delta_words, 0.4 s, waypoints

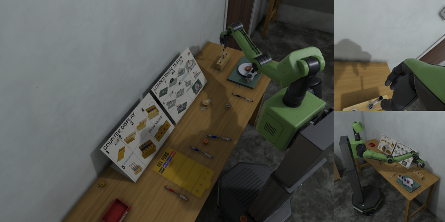R 273 1107 1360, -1 100 0, -23 0 97, 30, tips 15 24 124, 24 69 125, 7 69 126, -10 40 66. Base. Camera 1294, -9 80 59, 99 11 0

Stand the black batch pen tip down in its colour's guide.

R right 1 down 50 away 2 tipaway 0 close 1t500500500r500500500 B500500500
